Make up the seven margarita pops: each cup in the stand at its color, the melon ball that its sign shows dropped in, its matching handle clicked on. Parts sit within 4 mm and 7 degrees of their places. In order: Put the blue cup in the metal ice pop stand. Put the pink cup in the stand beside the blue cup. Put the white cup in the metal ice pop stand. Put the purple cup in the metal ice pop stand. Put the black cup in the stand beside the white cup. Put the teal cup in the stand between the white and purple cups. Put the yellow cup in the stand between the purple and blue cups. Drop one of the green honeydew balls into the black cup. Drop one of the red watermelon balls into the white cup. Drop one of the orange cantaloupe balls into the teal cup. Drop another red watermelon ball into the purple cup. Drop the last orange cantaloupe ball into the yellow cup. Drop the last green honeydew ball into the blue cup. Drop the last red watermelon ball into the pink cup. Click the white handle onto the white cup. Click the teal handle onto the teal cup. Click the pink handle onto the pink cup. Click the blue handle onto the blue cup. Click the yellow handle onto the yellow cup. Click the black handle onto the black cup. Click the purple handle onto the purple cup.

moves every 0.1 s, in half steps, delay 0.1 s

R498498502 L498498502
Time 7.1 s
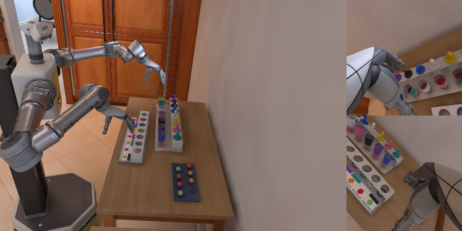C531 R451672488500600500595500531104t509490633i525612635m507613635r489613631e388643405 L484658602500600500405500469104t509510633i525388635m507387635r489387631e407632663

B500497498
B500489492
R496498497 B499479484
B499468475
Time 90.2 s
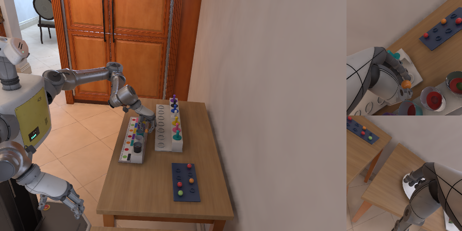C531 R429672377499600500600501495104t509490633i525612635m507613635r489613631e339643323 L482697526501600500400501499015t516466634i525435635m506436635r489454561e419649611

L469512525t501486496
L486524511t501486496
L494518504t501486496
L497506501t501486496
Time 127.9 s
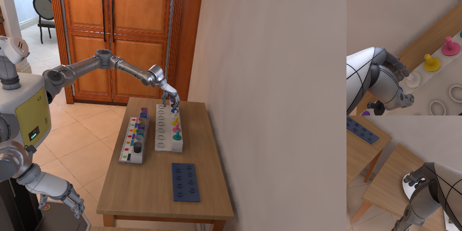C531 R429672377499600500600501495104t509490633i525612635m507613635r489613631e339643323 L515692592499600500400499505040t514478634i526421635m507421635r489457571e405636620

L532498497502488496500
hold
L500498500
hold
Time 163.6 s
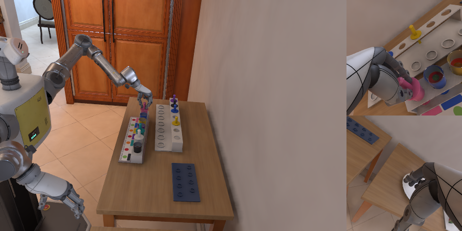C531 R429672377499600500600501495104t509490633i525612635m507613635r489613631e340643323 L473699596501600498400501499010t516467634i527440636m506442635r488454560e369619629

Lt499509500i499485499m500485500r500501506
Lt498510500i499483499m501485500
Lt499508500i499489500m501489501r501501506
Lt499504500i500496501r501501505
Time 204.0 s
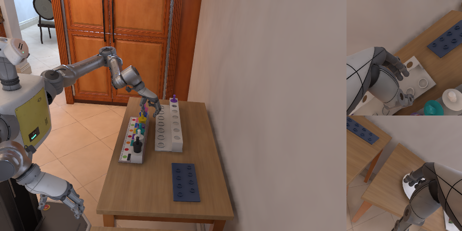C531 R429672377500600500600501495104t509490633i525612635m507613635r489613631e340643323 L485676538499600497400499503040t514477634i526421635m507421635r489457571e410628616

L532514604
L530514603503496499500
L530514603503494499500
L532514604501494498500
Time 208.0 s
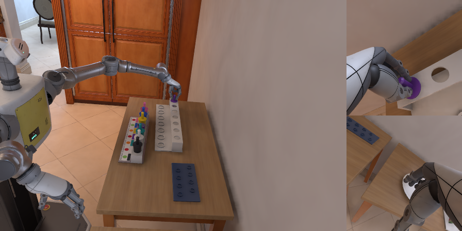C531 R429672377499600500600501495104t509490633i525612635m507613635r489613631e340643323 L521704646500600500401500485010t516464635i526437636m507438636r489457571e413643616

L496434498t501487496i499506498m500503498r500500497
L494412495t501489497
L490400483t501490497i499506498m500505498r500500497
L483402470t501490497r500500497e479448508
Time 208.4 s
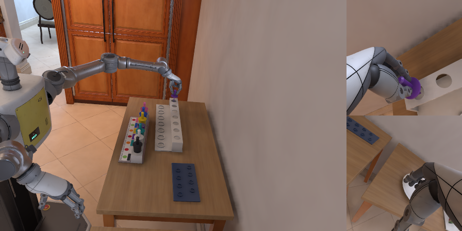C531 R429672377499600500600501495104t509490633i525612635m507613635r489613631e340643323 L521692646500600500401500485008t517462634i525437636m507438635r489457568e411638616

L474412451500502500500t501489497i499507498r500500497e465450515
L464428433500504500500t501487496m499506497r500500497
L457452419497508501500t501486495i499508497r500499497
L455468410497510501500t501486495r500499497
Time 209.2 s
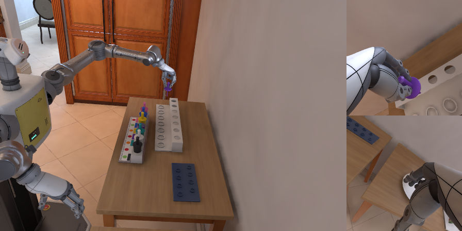C531 R429672377499600500600501495104t509490633i525612635m507613635r489613631e340643323 L506669617500600501400500492007t517461634i526437636m506439635r489455562e392623624

L451494404497506501500t501487496r500498499
L451494404497508501500t501487495m500505498
L451494404497508501500t501487495e489484500
L451494404497508501500t500487496e496488498
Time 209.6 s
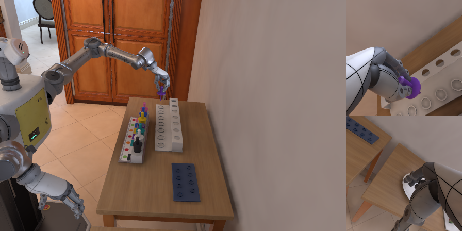C531 R429672377499600500600501495104t509490633i525612635m507613635r489613631e340643323 L496668596500600501400500497007t517461634i526437636m506439634r489453560e386620626

L451494404499508502500t500487496e501494498
L451494404499506502500t500487496
L453494404497506501500t500487496
L453496404497508501500t500487496
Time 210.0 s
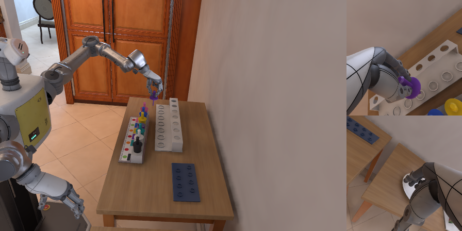C531 R428672377499600500600501495104t509490633i525612635m507613635r489613631e340643323 L487667578500600501400500502007t517461634i526437636m506439635r489453560e385618625

L452508406499510502500t500487496
L456522412499508502500t500487495
L466546434500506500500t500487495
L476564456t500487496
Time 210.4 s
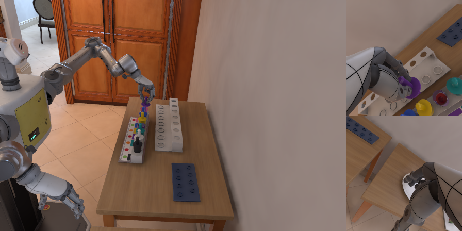C531 R428672377499600500600501495104t509490633i525612635m507613635r489613631e340643323 L477667558500600501400500507007t517461634i526437636m506439635r489453560e390619624

L486560478497500501500t500487496i498509497
L493544492t500487496
L496522498t500487496
Lt500487496
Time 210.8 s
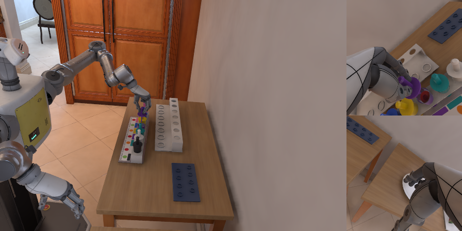C531 R429672377499600500600501495104t509490633i525612635m507613635r489613631e340643323 L473680549500600500400500508007t517461634i526437636m506439635r489453560e394625624

Lt500487496m500504498
L499498502t500487495
L499500502t500487495
L498510505499500497500t500487496
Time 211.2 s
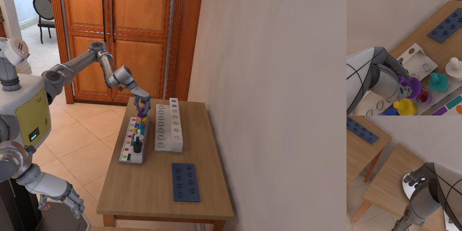C531 R429672377499600500600501495104t509490633i525612635m507613635r489613631e340643323 L473681549500600500400500508007t517461634i526437636m506439635r489453560e394625624

L495522506497500497500t500487496
L496538505t499487496
L497548503t499487496
L497548501t499487496
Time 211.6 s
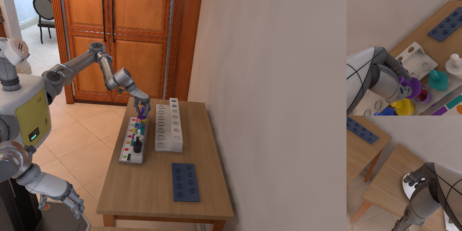C531 R428672377499600500600501495104t509490633i525612635m507613635r489613631e340643323 L473686550501600499400502508007t517461634i526437636m506439635r489453560e393627625

L497540501t499487496e505518502
L497532501t499487496e507512499
L497526501t499487496
L497514501t499487496
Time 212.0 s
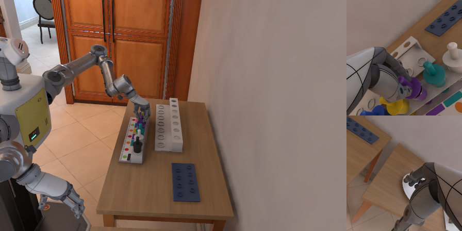C531 R429672377499600500600501495104t509490633i525612635m507613635r489613631e340643323 L472695550501600499400501508007t517461634i526437636m506439635r489453560e394631625

Lt499487496
Lt499487496
Lt499487496
Lt499487496m500504499
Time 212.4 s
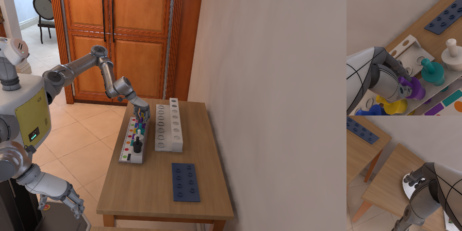C531 R428672377499600500600501495104t509490633i525612635m507613635r489613631e340643323 L472697550501600499400502508007t517461634i526437636m506439634r489453560e394632625

Lt499487496
L497504501t499487495
L499512502t499487495
L499522502t499487495
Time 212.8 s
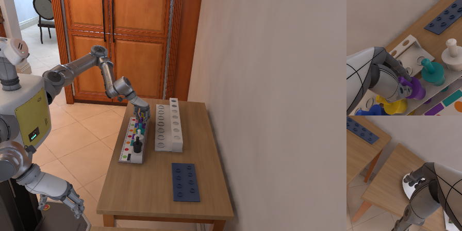C531 R429672377499600500600501495104t509490633i525612635m507613635r489613631e340643323 L472697550501600499400502508007t517461634i526437636m507439635r489453560e394632625

L497528501500500500500t499487496
L497534501t499487496
L499534502t501486496i498508498m500505498
L498536504t501486496
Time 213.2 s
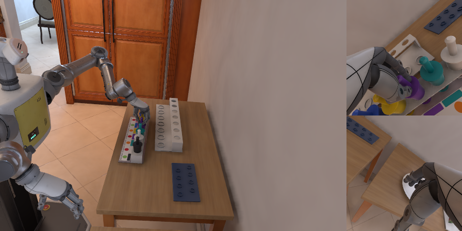C531 R428672377500600500600500495104t509490633i525612635m507613635r489613631e340643323 L472699550503600499400503509006t517461633i526438635m506440635r489453560e395634625

L498538504t501486496
L500530504t501486496
L500516504t501486496
L500502504t501486496
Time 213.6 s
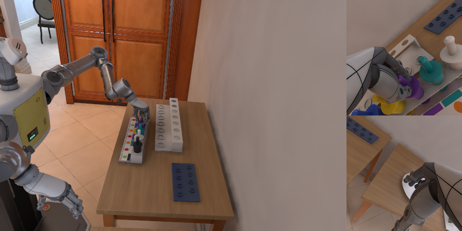C531 R428672376500600500600500495104t509490633i525612635m507613635r489613631e340643323 L472699549503600499400503509006t517461633i526438636m506440634r489453560e395634625

L498488504t501486496
L497484503t501486496
L496486500t501489497i499508497m500504498
Lt501491497i499507497
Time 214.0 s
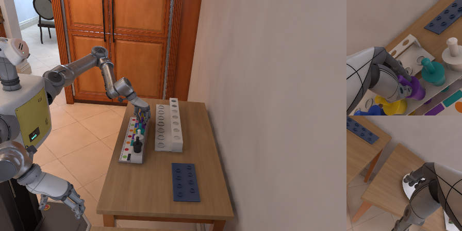C531 R429672377499600500600501495104t509490633i525612635m507613635r489613631e340643323 L473698550501600499400502509007t517461634i526437636m507439635r489453560e395633625

Lt501491497
Lt501491497i498506498
Lt501491497
hold
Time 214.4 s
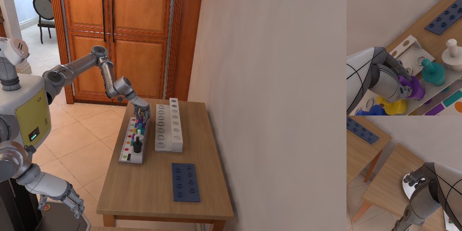C531 R429672377499600500600501495104t509490633i525612635m507613635r489613631e340643323 L473697550502600499400502509007t517461634i526437636m507439635r489453560e394632625

L496498498
hold
hold
hold
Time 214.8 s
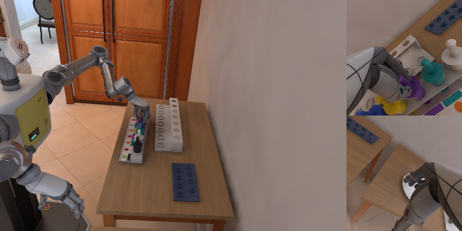C531 R429672377499600500600501495104t509490633i525612635m507613635r489613631e340643323 L472697550502600499400502509007t517461634i526437636m507439635r489453560e395633625

hold
L497498501499500502500
L497500501498500504500
hold
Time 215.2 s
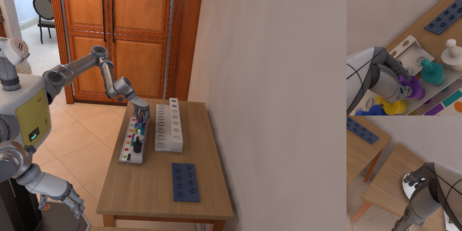C531 R429672377499600500600501495104t509490633i525612635m507613635r489613631e340643323 L472697550502600499400502509007t517461634i526437636m507439635r489453560e395632625

L499502502
L499508502
L497512501
L496508500
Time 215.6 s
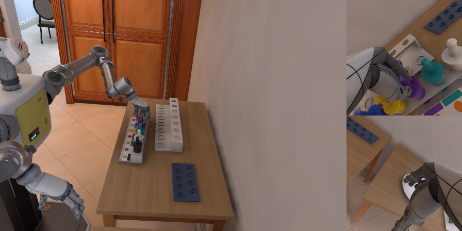C531 R429672377499600500600501495104t509490633i525612635m507613635r489613631e340643323 L473698550500600498400500508007t517461634i526437636m507439635r489453560e395633625

hold
Lt502489497
L500502500t502487496i498507497
Lt501490497i499506498
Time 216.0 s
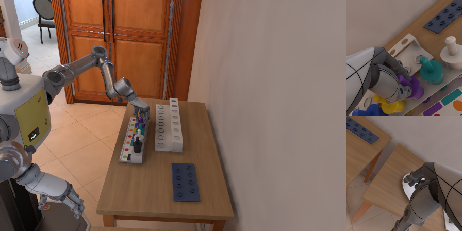C531 R428672377499600500600501495104t509490633i525612635m507613635r489613631e340643323 L472699550500600498400500509007t517461634i526437636m507439635r489453560e395633625

Lt500497499i500502499m500501499
L497504501t500501500i500499500m500499500
hold
Lt500501500i500499500m500499500
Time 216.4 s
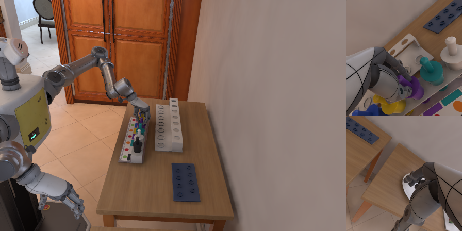C531 R428672377499600500600501495104t509490633i525612635m507613635r489613631e340643323 L472699550500600498400500509008t516462634i526436636m507439634r489453560e395634625

Lt500501500i500499500m500498500
Lt499503500i500496500m500496500
Lt499508500i500491500m500490501r500502503
Lt498513500i500487500m500488501r500503507
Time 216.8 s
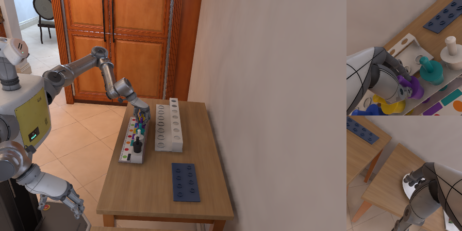C531 R428672377499600500600501495104t509490633i525612635m507613635r489613631e340643323 L472699550500600498400500509011t516463634i526435635m507437634r489453560e395634625

Lt497517500i499484500m500489501r500503507
Lt497520499i499483499m500487500r500501506
Lt498513500i499488499m500485500r500500504
Lt499507500i500493500m500482499r500500503
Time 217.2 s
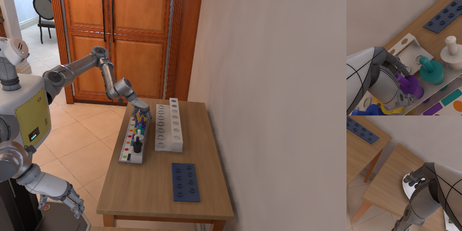C531 R429672377499600500600501495104t509490633i525612635m507613635r489613631e340643323 L472699550500600498400500508045t513481634i525417635m506423635r489456568e395634625

Lt499505501i501495501m500482499
Lt499505500i501495501m500493500
Lm500500501r500500501
Lm500504501
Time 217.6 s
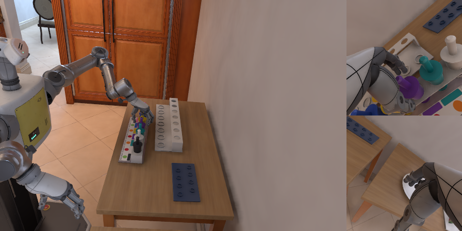C531 R429672377499600500600501495104t509490633i525612635m507613635r489613631e340643323 L472700550500600498400500509068t512490634i526409635m507403634r489456571e395634625

hold
hold
hold
hold
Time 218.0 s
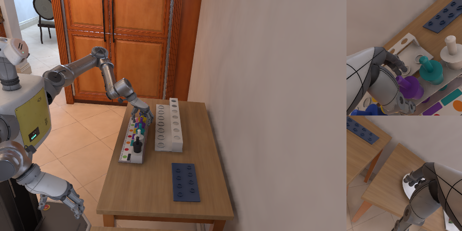C531 R429672377499600500600501495104t509490633i525612635m507613635r489613631e340643323 L472700550500600498400500509070t512492634i526406636m507406635r489456571e395634625

hold
hold
hold
L497496501
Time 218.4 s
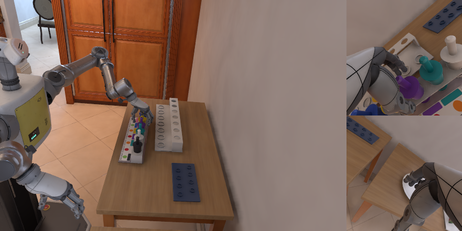C531 R429672377499600500600501495104t509490633i525612635m507613635r489613631e340643323 L472700550500600498400500509070t512492634i526406636m507406635r489456571e395634625

L497480501
L497460501
L499432502
L499410502
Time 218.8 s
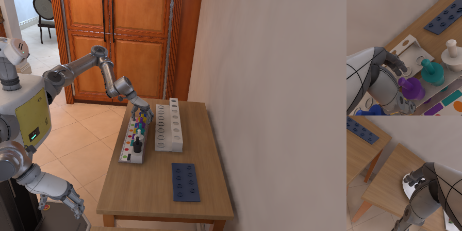C531 R429672377499600500600501495104t509490633i525612635m507613635r489613631e340643323 L472695550500600498400500508070t512492634i526406636m507406635r489456571e394631625

L500398509
L502394516e476448500
L505400528
L507414538
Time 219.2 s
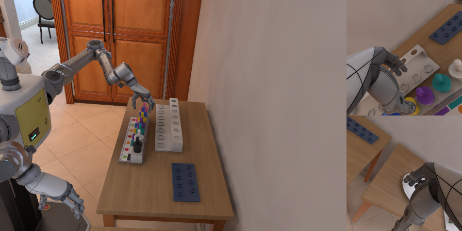C531 R429672377499600500600501495104t509490633i525612635m507613635r489613631e340643323 L473678551500600498400500509070t512492634i526406635m507406635r489456571e390621625

L507440538
L506462531
L503482519
hold
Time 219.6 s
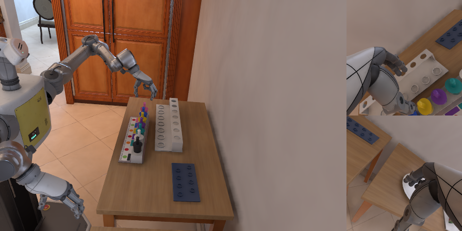C531 R428672377499600500600501495104t509490633i525612635m507613635r489613631e340643323 L475661559500600498400500509070t512492634i526406635m507406635r489456571e385616625

hold
hold
hold
hold
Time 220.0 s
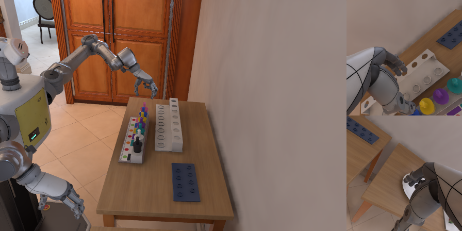C531 R429672377499600500600501495104t509490633i525612635m507613635r489613631e340643323 L475660560500600498400500509070t512492634i526406635m507406635r489456571e384616625

hold
hold
hold
hold
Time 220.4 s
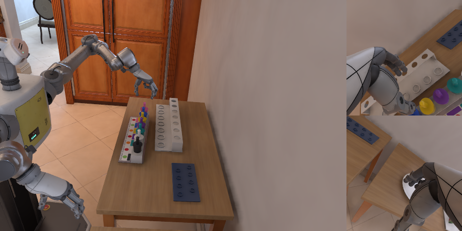C531 R429672377499600500600501495104t509490633i525612635m507613635r489613631e340643323 L475660560500600498400500509070t512492634i526406635m507406635r489456571e384616625

hold
hold
hold
hold
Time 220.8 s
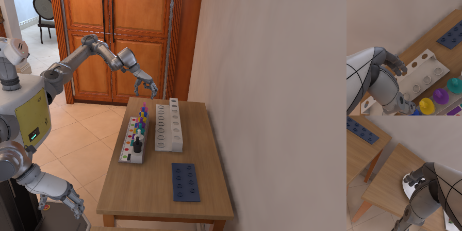C531 R429672377499600500600501495104t509490633i525612635m507613635r489613631e340643323 L475660560500600498400500509070t512492634i526406635m507406635r489456571e384616625

hold
hold
hold
hold
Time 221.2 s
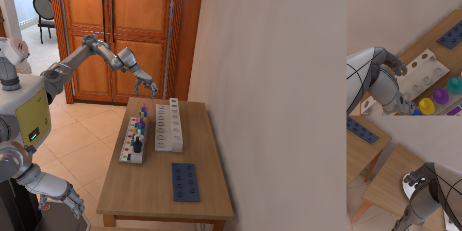C531 R429672377499600500600501495104t509490633i525612635m507613635r489613631e340643323 L475660560500600498400500509070t512492634i526406635m507406635r489456571e384616625

done
